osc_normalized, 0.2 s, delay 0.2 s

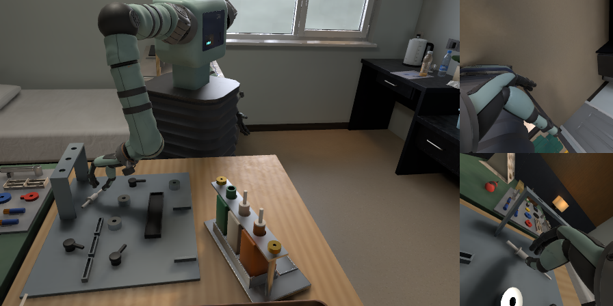R 35 -631 943, -23 -13 -96, -96 -15 25, 13, tips 14 28 103, 20 52 104, 5 54 104. L 145 240 811, 82 -57 -10, -7 -27 96, 81, tips 13 10 103, 18 -89 104, 3 -90 105. Base. Camera 641 -1196 1469, -33 82 -47, 92 40 4

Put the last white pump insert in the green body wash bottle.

[-0.021, -0.066, -0.018, 0.000, 0.000, 0.000, 0.51, 0.000, 0.000, 0.000, 0.000, 0.000, 0.000, 0.000, 0.000, 0.000, 0.000, 0.000, 0.000, 0.000, 0.000, 0.000, -1.00, 0.000, 0.000, 0.000, 0.000, 0.000, 0.000, 0.000, 0.000, 0.000, 0.000, 0.000, 0.000]
